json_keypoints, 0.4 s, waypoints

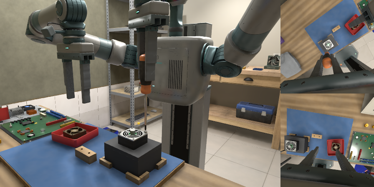R 531 -111 184, 0 0 -100, -10 -99 0, 74. L 500 125 268, 0 0 -100, -52 -86 0, 29. Base. Camera 941 402 340, -81 -54 -23, -56 83 0
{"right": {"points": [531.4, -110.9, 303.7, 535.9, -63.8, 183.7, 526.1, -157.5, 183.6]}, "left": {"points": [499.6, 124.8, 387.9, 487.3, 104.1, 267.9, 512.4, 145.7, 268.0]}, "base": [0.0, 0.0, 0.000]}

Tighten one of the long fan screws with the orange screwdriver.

{"right": {"points": [531.4, -111.1, 303.6, 535.9, -64.1, 183.7, 526.2, -157.7, 183.6]}, "left": {"points": [499.4, 123.9, 382.1, 504.1, 115.2, 262.1, 493.9, 132.5, 262.2]}}
